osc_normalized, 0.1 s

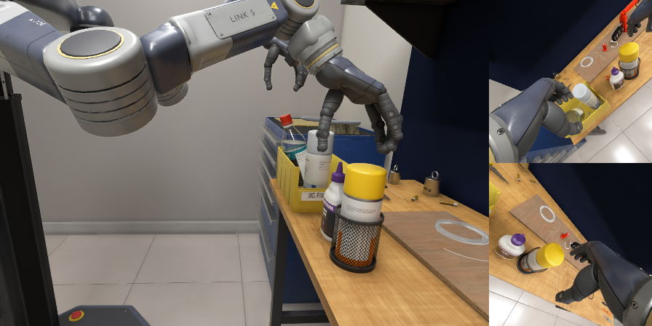R 674 -226 240, 0 -23 -97, 100 0 0, 87, tips 15 -3 124, 21 100 125, 4 97 125, -13 97 122, -28 97 106. L 607 91 331, -1 -4 -100, -98 19 0, 55, tips 15 -11 124, 21 -80 126, 4 -81 125, -12 -81 122, -27 -84 109. Camera 471 -680 331, 5 96 -27, 100 -4 3

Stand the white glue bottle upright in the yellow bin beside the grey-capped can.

[-0.111, -0.090, 0.039, 0.000, 0.000, 0.000, -0.79, 0.000, 0.000, 0.000, 0.000, 0.000, 0.000, 0.000, 0.000, 0.000, 0.000, 0.000, 0.000, 0.000, 0.000, 0.000, 0.054, -0.110, -0.067, -0.010, 0.000, -0.063, -0.03, 0.006, -0.059, 0.000, 0.000, 0.036, 0.006, 0.006, 0.019, 0.000, 0.000, 0.000, 0.000, 0.000, 0.000, 0.000]
